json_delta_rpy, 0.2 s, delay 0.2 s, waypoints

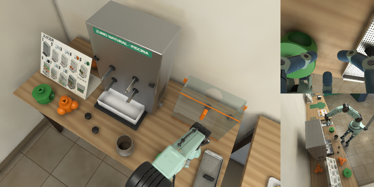R 417 -360 112, -15 1 -99, -61 -78 9, 40, tips 0 -28 147, 25 14 147, -24 14 147. Base. Camera 156 -135 1095, 53 4 -84, 10 -100 2

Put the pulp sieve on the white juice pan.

{"arm": {"position": {"x": -16.2, "y": -28.4, "z": 0.4}, "rotation": {"roll": 3.3, "pitch": 0.2, "yaw": -16.6}, "thumb": {"thumb_x": 0.0, "thumb_y": -0.4, "thumb_z": 0.0}, "index": {"index_x": 0.0, "index_y": 0.3, "index_z": 0.1}, "middle": {"middle_x": 0.1, "middle_y": -0.1, "middle_z": 0.0}}}
